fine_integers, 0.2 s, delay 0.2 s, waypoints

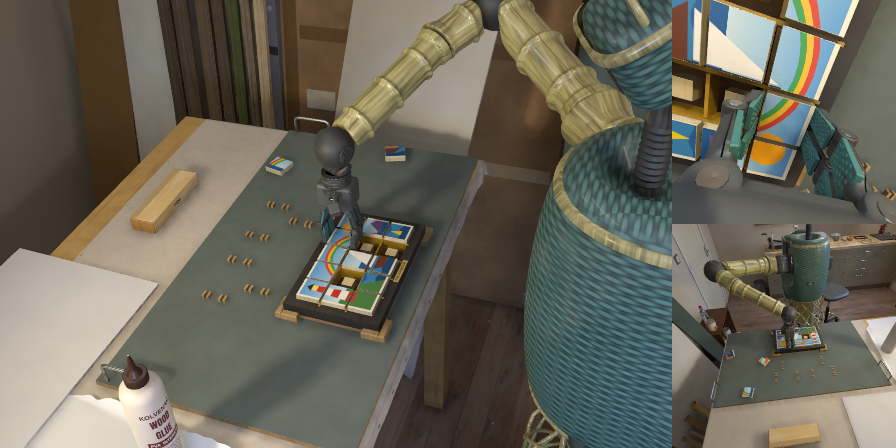R 642 -218 983, 0 0 -100, 100 1 0, 56. Base. Camera 86 961 2073, 34 -70 -63, -92 -38 -8
64200,-21826,98340,22136,22284,-17,5558,0,0,0

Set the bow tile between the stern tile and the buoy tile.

64255,-21940,98978,22165,22341,-30,5557,6,2,3
